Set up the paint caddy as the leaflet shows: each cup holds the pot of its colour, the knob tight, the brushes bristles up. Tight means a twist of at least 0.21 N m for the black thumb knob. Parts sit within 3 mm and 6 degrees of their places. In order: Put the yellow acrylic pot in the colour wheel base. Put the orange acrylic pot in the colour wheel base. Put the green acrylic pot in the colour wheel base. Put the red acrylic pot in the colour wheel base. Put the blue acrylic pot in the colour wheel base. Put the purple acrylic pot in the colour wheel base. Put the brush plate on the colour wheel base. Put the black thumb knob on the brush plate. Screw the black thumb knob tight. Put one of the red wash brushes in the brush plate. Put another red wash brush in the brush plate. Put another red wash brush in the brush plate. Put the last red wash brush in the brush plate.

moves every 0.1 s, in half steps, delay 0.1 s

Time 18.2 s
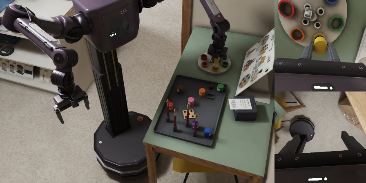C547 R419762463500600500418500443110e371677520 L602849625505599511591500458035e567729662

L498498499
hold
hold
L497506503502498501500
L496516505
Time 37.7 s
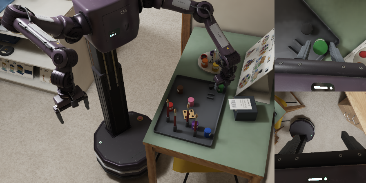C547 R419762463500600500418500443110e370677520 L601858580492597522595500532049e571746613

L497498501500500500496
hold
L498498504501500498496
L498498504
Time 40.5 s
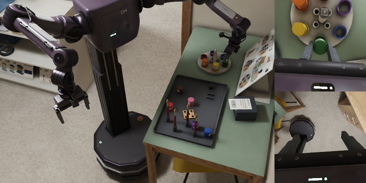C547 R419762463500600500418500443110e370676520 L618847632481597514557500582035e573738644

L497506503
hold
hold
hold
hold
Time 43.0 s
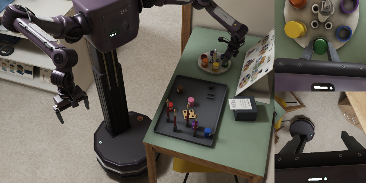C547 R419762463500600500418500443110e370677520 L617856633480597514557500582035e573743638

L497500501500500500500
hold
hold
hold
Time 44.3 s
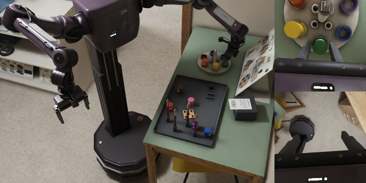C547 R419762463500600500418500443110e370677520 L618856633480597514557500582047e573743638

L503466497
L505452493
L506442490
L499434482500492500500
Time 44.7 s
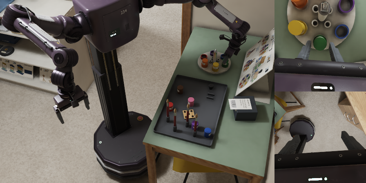C547 R419762463500600500418500443110e370677520 L619850632481597514557500582047e573740640

L487434469500484500500
L466438451498476499500
L446448437498468499500
L431464432499466502500
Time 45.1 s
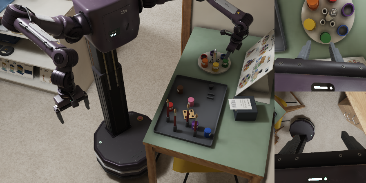C547 R419762463500600500418500443110e370677520 L616836625480597511548500588047e573733647

L422480431501466503500
L417496433501464503500
L415504434499464502505
L415508434499466502500
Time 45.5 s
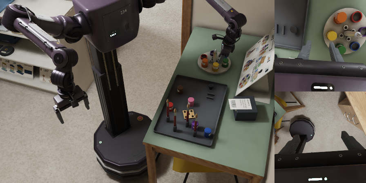C547 R419762463500600500418500443110e371677520 L600831610477597506523500597047e571731653

L412512435499466502500
L411512437499466502500
L413510438498466504500e505502489
L411510437498468504500
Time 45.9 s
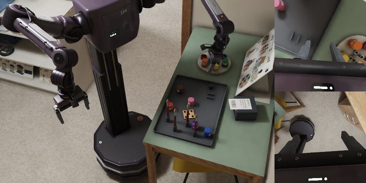C547 R419762463500600500418500443110e371677520 L582834595475597499497500600052e570732654

L413510438498466504500
L413514438498464504500
L416514435498466504500
L418516438498466506500
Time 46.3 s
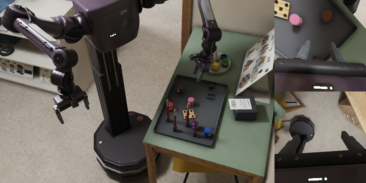C547 R419762463500600500418500443110e371677520 L562837581474596492471500596052e571734651

L418520438496464505500
L416520435497464503500e506526455
L418520436497464503500e504528448
L423520440496466505500e502530449
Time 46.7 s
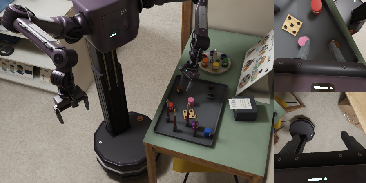C547 R419762463500600500418500443110e370676520 L546840568474595484450500586052e573739642

L429520447497470503500
L444518457497476501500
L460516471497482501500
L475512481497490501500
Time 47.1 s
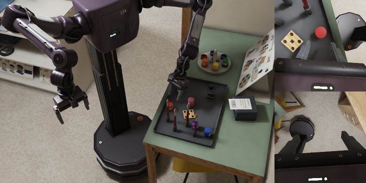C547 R418762463500600500418500443110e370677520 L530845555477594477430500572052e572746632

L487508490497496501500
L495504496
hold
L498498504500500500500
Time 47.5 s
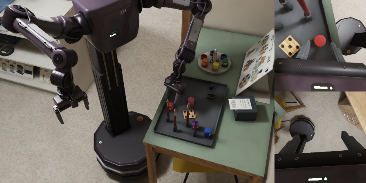C547 R418762463500600500418500443110e370677520 L525848551478594474425501566052e572749629

hold
L499500502
L498512499
L495522496
L497516497
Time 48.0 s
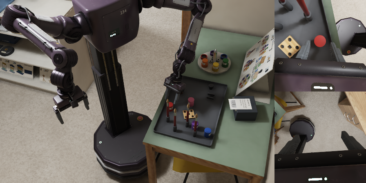C547 R418762463500600500418500443110e370677520 L525849550478594474425501566052e571749628

hold
hold
hold
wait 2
L503500503
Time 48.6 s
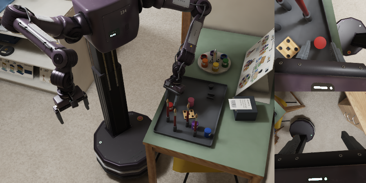C547 R418762463500600500418500443110e370677520 L525851550478594474425501566052e571751627

hold
hold
hold
L494520498502500501500
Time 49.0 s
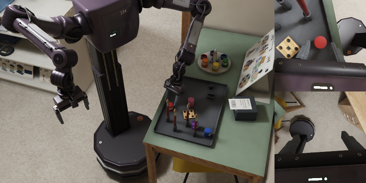C547 R418762463500600500418500443110e370677520 L525851550478594474425501566052e571751627

L490538494
L490534494
L494520498500498500500
L497508501
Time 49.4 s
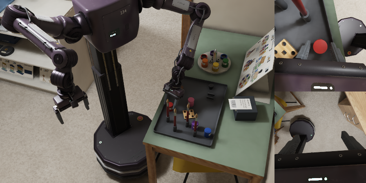C547 R418762463500600500418500443110e370677520 L524858548477594475425500566052e570754624

hold
hold
L501498503500500500496
hold
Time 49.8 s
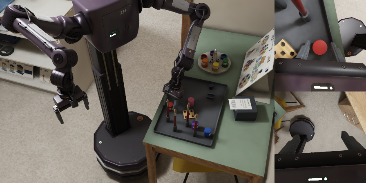C547 R418762463500600500418500443110e370677520 L523858548477594475425500566052e569755624

hold
L499500502500500500496
hold
L499500502500500500496
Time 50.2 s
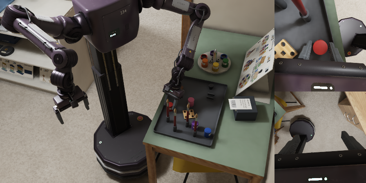C547 R418762463500600500418500443110e370677520 L523858548477594475425499566044e569755624

hold
L501498503500500500496
hold
L499498502498500499496
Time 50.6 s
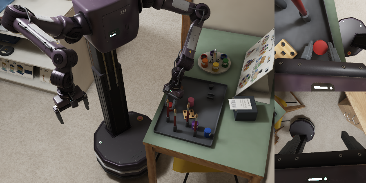C547 R418762463500600500418500443110e370677520 L523858548477594475425499566036e569755623

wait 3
L501500503500500500496
hold
hold
L501484503
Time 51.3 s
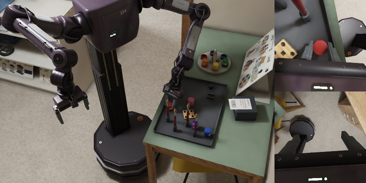C547 R418762463500600500418500443110e370677520 L523858548477594474425500566035e569755624

L502466505
L512448518
L526438537
L538436555
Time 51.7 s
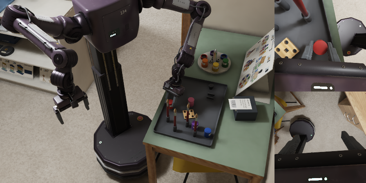C547 R418762463500600500418500443110e370677520 L525852550478594475425500566035e571752627

L548444572499498502500e507444578
L557458582
L559472587
L559482587500498500500
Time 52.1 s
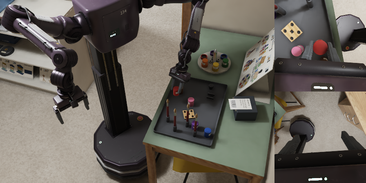C547 R418762463500600500418500443110e370677520 L535840564478594474424500565035e572740645

L558490589
L558492591
L554494594502498501500
L552492593502496501500
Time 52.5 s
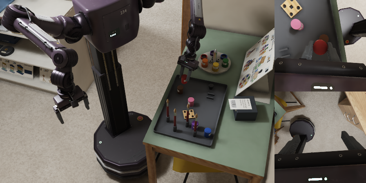C547 R419762463500600500418500443110e371677520 L548837584478594473423500564035e566730665

L552490595500496500500
L551490597501496498500
L548488598501496498500
L546488597e461470536
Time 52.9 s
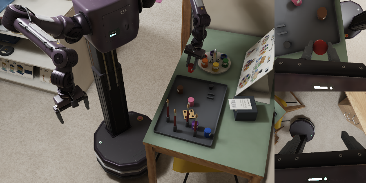C547 R419762463500600500418500443110e371677520 L560835605479594473422500562035e556721677

L546490597500496500500e464478530
L546496597e471482523
L548502598500496500500
L550510594500496500500
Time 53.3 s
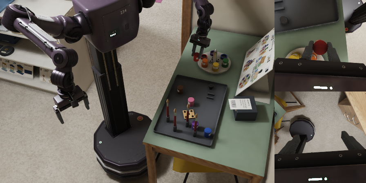C547 R419762463500600500418500443110e371677520 L569833623480594473420500560035e548715685

L549522590
L548538578500498500500
L541552563500496500500
L530552543
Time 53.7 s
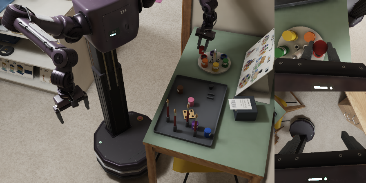C547 R419762463500600500418500443110e371677520 L582838646480594472419500558035e549714683

L519544527
L507530514
L500518506
hold
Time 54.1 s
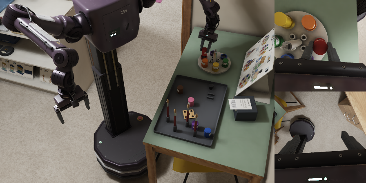C547 R419762463500600500418500443110e371677520 L587849652480594472418500557035e555720679

L497500501
hold
hold
hold
hold
